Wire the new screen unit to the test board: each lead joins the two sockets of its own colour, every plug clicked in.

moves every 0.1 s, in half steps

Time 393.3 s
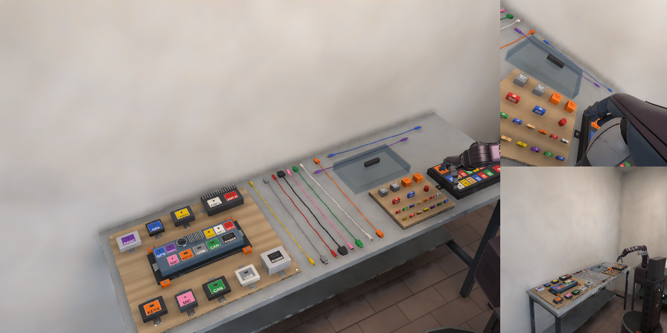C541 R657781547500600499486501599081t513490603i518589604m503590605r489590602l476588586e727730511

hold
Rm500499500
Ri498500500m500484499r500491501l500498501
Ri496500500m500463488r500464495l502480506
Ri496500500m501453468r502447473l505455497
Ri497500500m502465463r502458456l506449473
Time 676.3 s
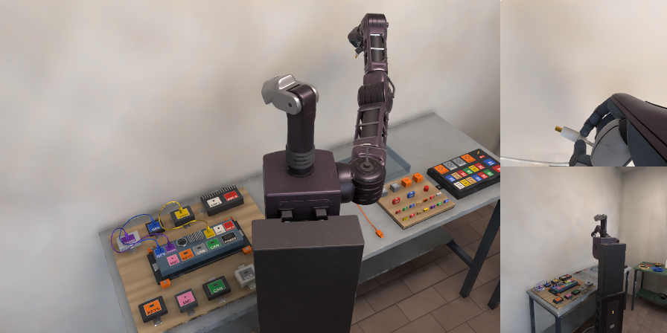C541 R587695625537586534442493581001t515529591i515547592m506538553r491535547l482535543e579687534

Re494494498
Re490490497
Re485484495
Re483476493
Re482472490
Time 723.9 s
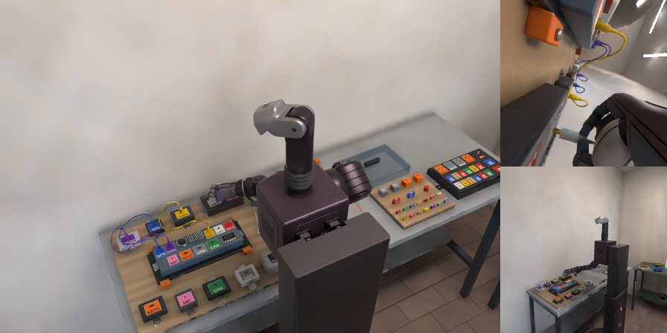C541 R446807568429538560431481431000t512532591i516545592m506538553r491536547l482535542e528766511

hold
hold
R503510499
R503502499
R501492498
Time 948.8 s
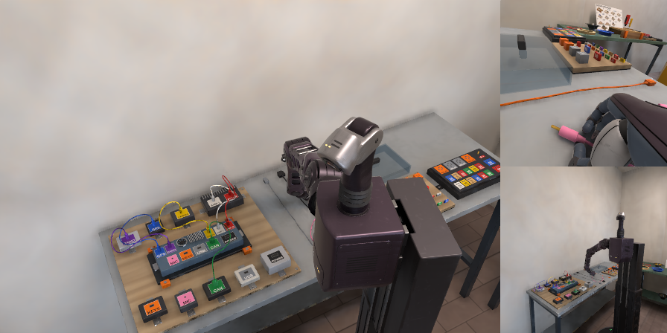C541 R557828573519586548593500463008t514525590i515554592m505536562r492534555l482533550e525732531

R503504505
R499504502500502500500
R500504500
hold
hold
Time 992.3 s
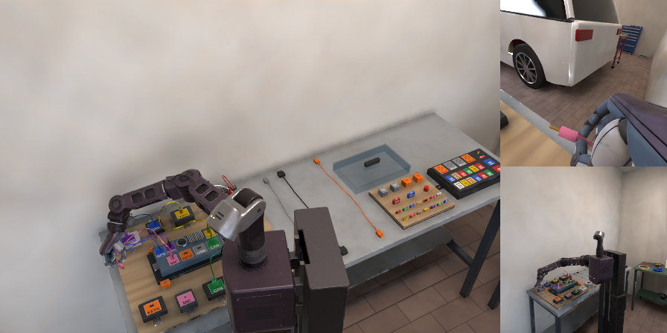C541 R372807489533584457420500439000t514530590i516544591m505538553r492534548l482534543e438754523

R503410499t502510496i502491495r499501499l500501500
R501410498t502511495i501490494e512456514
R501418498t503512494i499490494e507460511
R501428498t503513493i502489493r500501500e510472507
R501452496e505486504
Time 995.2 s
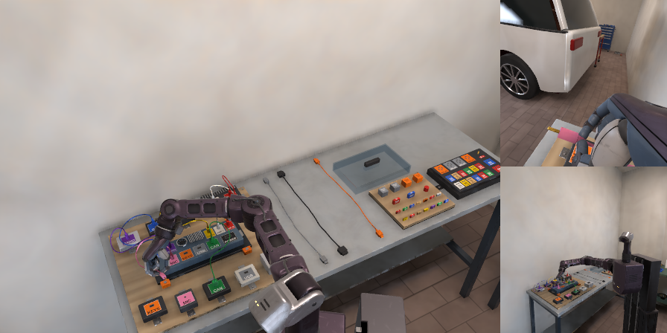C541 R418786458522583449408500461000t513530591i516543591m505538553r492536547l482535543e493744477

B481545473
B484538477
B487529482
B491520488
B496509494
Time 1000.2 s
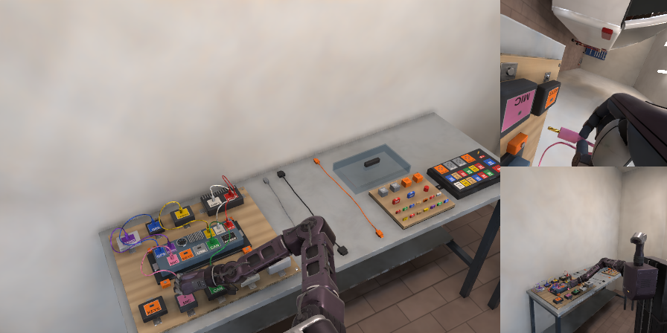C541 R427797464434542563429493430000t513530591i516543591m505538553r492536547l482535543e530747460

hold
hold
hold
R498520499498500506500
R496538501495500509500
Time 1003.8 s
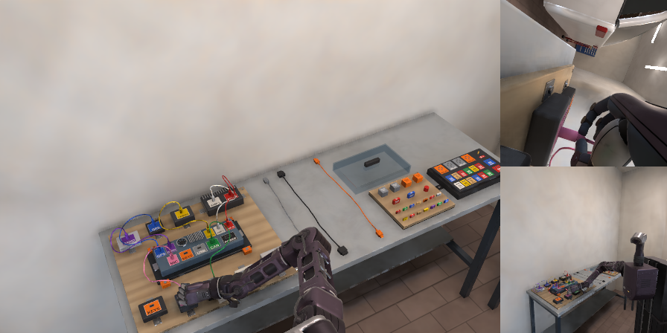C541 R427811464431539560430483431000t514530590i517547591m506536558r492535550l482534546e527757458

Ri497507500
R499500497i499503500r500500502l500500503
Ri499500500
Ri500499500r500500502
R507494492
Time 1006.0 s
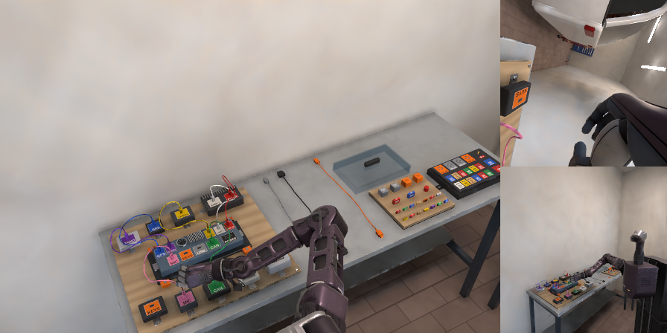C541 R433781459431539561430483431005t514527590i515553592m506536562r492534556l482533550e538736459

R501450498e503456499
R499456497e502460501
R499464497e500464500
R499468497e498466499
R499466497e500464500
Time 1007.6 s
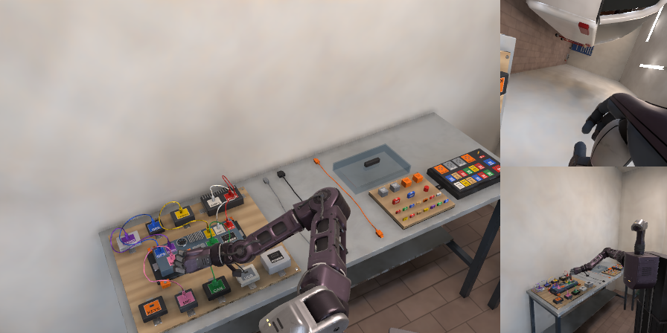C541 R434766460431539561429483431005t514527590i515553592m506536562r492534556l482533550e539721460

B500483490
B500479487
B500475484
B500471481
B500466479
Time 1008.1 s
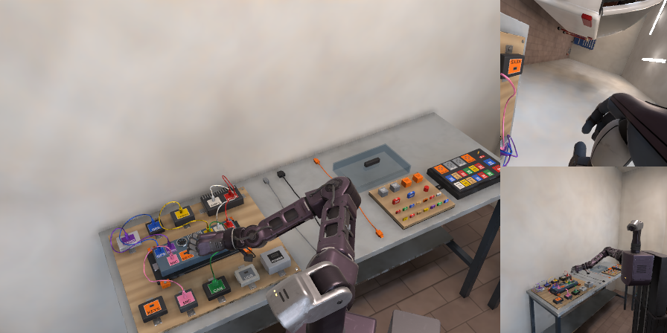C541 R444766477434539565426483435005t514527590i515553592m506536562r492534556l482533550e548721471

B499462477
B499460474
B499457472
B499453470
B499451469
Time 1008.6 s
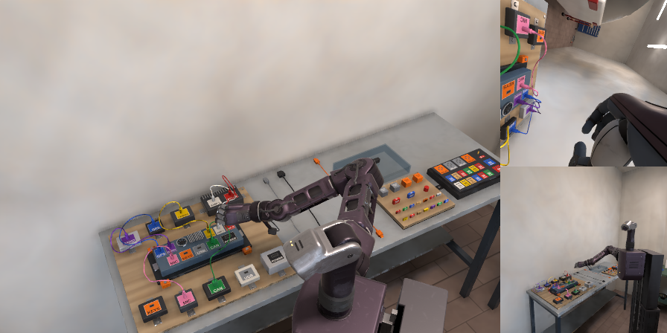C541 R465766506441539571420483443005t514527590i515553592m506536562r492534556l482533550e568721490

B499448467
B499445465
B499443464
B498441462
B498440462
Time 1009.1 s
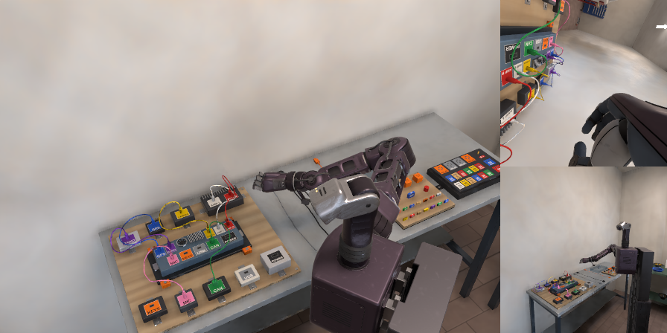C541 R497766542451539578413483454005t514527590i515553592m506536562r492534556l482533550e597721512

B498438461
B498438461
B498437460
B498437460
B499437460
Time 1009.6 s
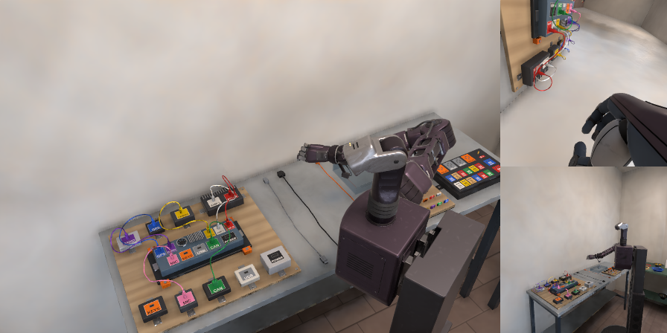C541 R534766573462539584408483466005t514527590i515553592m506536562r492534556l482533550e633721531

B499437460
B498440462
R497500495 B498440462
B498440462
B499442463
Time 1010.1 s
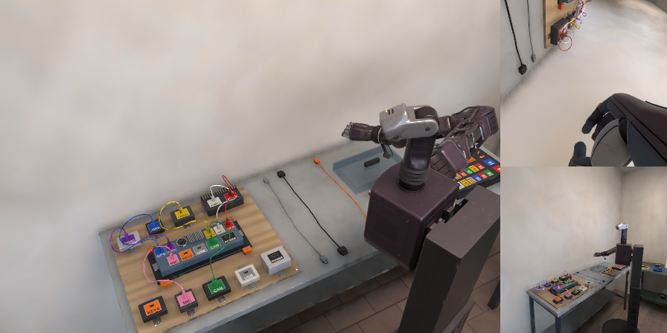C541 R584766603476539589403483481005t514527590i515553592m506536562r492534556l482533550e671721545

B499445465
B499448467
B499450469
B499453470
B499455471
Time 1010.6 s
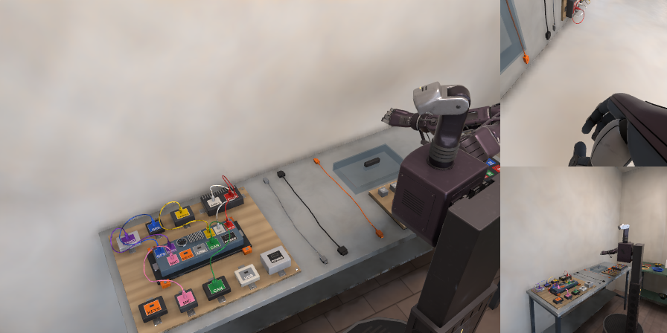C541 R625766621487539591402483493005t514527590i515553592m506536562r492534556l482533550e704721553

B499459474
B499463477
B499466478
B500470481
B500474483
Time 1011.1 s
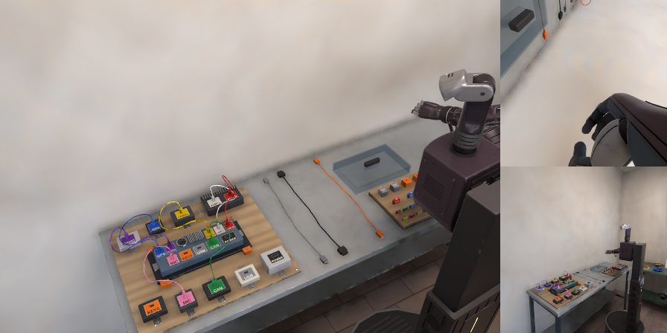C541 R655766630495539592401483502005t514527590i515553592m506536562r492534556l482533550e728721555

B500479486
B500482489
B500487492
B500491495
hold
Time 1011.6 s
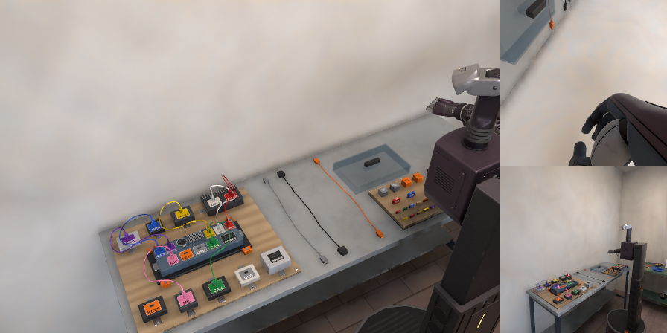C541 R669766633499539592402483506005t514527590i515553592m506536562r492534556l482533550e739721556

hold
hold
hold
hold
hold
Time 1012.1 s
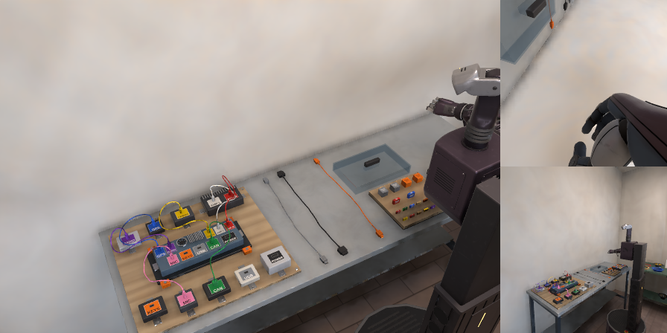C541 R669766633499539592402483506005t514527590i515553592m506536562r492534556l482533550e739721556

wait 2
R496502499
R492506498497500501500
R487512496492502504500
R478520495487502508500
R467528491482502511500
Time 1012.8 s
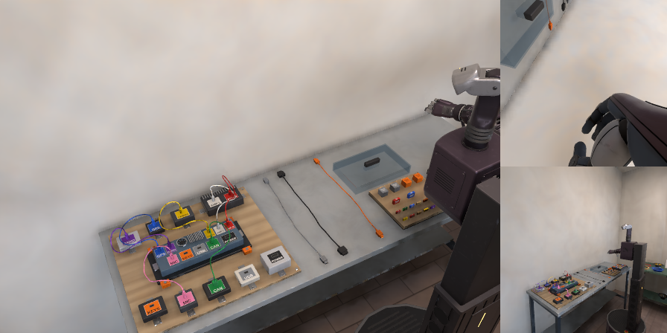C541 R667768633498543590402481508005t514527590i515553592m506536562r492534556l482533550e738722557

R458536487479500512500
R447540481472500514500
R435546475468498515500e473532531
R422548469463496516500e467534536
R408550460459492516500
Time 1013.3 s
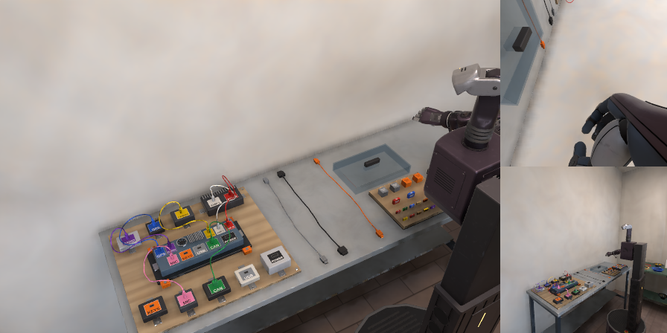C541 R653779628491563578405471513005t514527590i515553592m506536562r492534556l482533550e733730563

R397550448455490515500
R389546435451484514500
R380540422450480511500
R378534408449476509500
R380526396448472504500e427516552
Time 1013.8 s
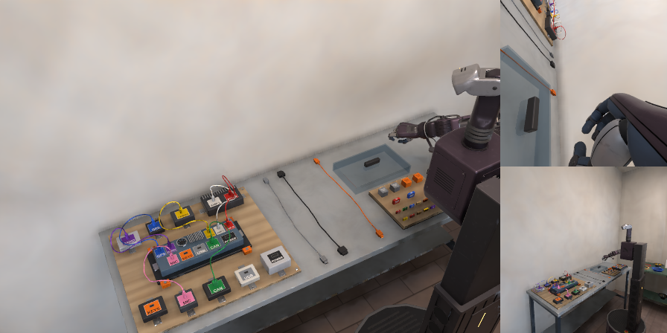C541 R626791610475586544407466513005t514527590i515553592m506536562r492534556l482533550e719738575

R385516387449468501500e421512550
R393508377450464499500e415506548
R403500370451462495500e411496547
R418494369454462492500e407480546
R435490370456462488500e407476540
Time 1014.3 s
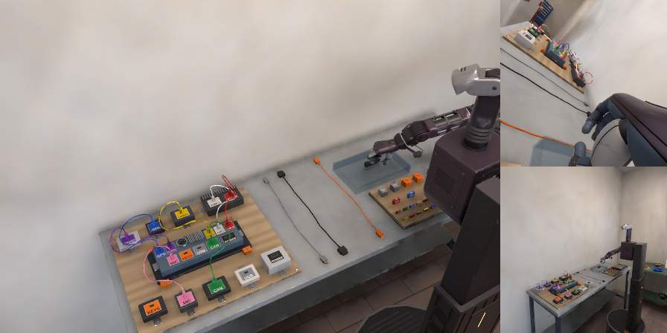C541 R600793579471596498404471497005t514527590i515553592m506536562r492534556l482533550e699739586

R451486373459462485500e407466535
R465484380464464482500e411464528
R477484390469466479500e415458523
R488484401471470478500e417458515
R495486412474474477500e423456511
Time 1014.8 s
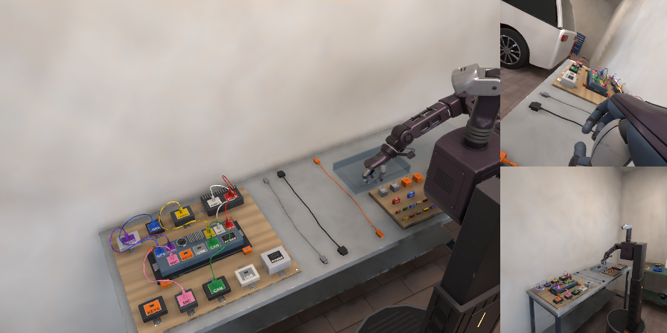C541 R593789550491593464405482476005t514527590i515553592m506536562r492534556l482533550e677730593

R502488423478478478500e427454506
R504488434481482479500e437460501
R506490447486486479500e446462499
R508492456487488481500e451464497
R509496465491492482500e459472495
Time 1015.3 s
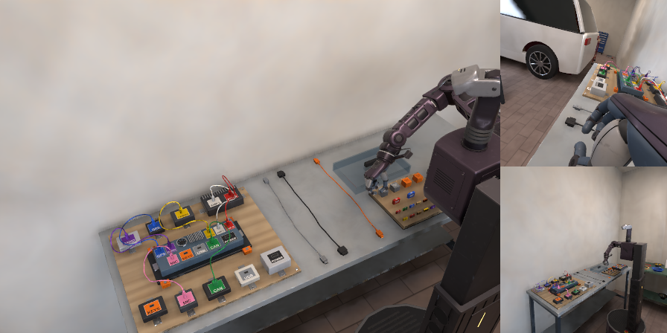C541 R595786535514586451407494464005t514527590i515553592m506536562r492534556l482533550e662720593

R506494475494494487500
R506498481495496490500
R504500487496496492500
hold
R499500497
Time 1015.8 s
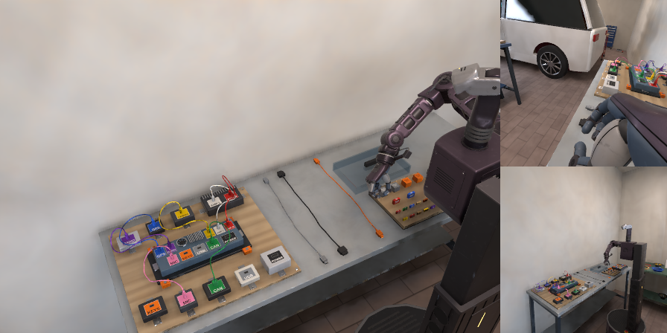C541 R596785531522583449408500460005t514527590i515553592m506536562r492534556l482533550e658718593

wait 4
R501502498
hold
hold
hold
R496528505t500498500i500501500e484502497
R494558511
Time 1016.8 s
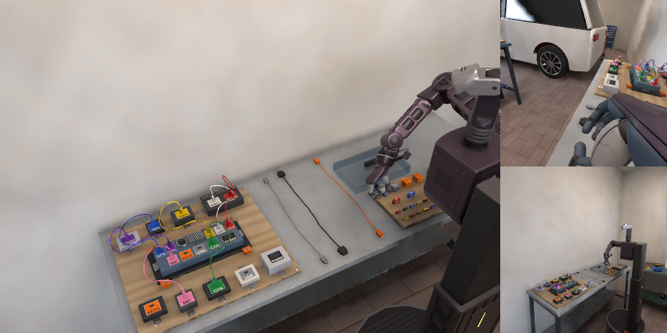C541 R596786531522583449408500460006t514526590i515553592m506536562r492534556l482533550e657719593

R490586518i500501500
R489598520
R493606517
R495606509e496586480
R497592503e494568479
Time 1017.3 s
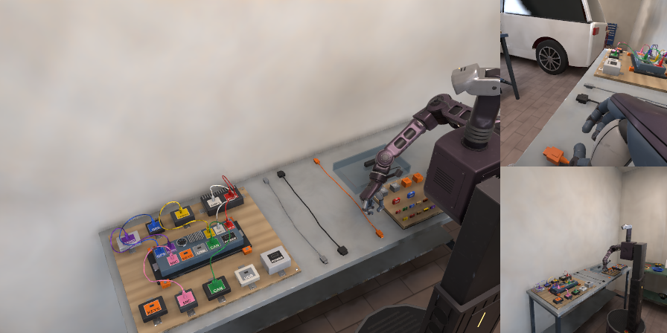C541 R594812535523583448408500460008t514525590i515554592m506536562r492534556l482533550e656738590

R498572499
R500544500
hold
hold
hold
hold
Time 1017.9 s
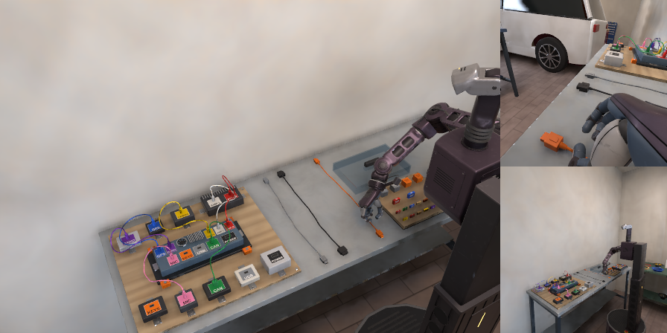C541 R594819535522583449408500460008t514525590i515554592m506536562r492534556l482533550e655746587

hold
R504516489500506500500
R509532480500512500500
R510540474500510500500
R509534478500506500500
R506528483
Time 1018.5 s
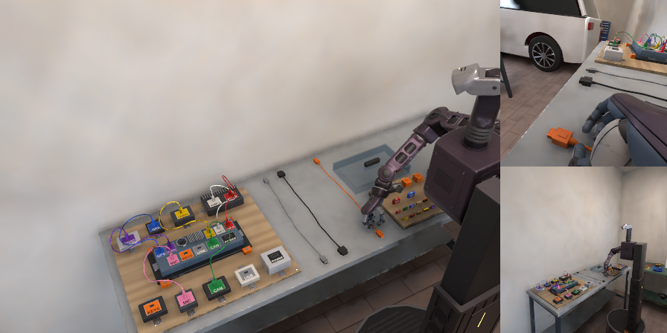C541 R596825531519583447406500466008t514525590i515554592m506536562r492534556l482533550e656750585

R504522487
R502512492
hold
R499502497
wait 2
Rt500505500i500495500
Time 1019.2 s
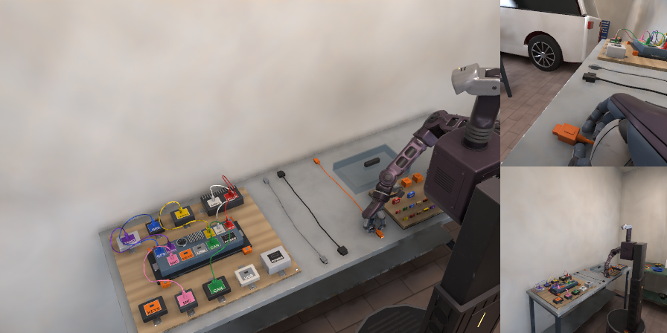C541 R597828529519583447406500466008t514525590i515554592m506536562r492534556l482533550e656752584

hold
Ri501495500
Ri501495500
Rt500501500i501495500
Rt500502500i500495499
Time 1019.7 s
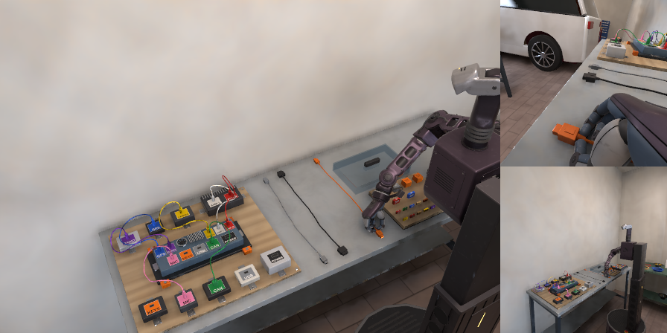C541 R597828529519583447406500466000t514530590i516547592m506536562r492534556l482533550e656752584

Rt500501499i500497498
Rt501506497i501494496m500500499r500500498l500500498
Rt501510494i502490493m500500497
Rt501512494i502489493r500500497
Rt501510495i502490494m500500497l501500498
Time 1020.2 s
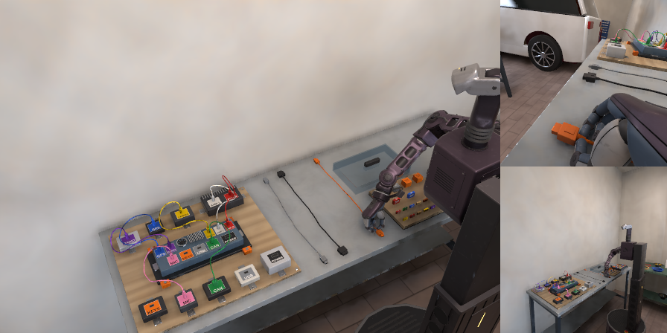C541 R597828529519583447406500466000t514530590i517544591m506536560r492534554l482533548e656752584

Rt501506497i500494497m500500497r500500498
Rt501505498i500495498r500500498l501500498
Rm500500497r500500498l500500498
Rr500500498
R500496500m500500498r500500498l500500498
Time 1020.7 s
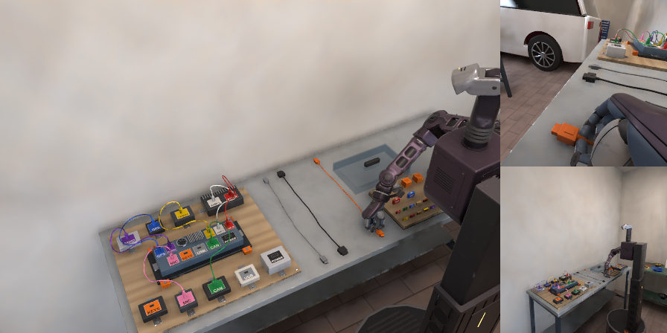C541 R596828529519583447406500466000t514530590i516545592m506536555r492533550l482533546e656752584

R500476500
R499450502504500501500m500501498r500501498l500501498
R498426506508496507500e480412529
R496412511515492513500t501507497i501493496e474392527
R493398517522488517500t502508496i502492495r499501499l500501499e472368522
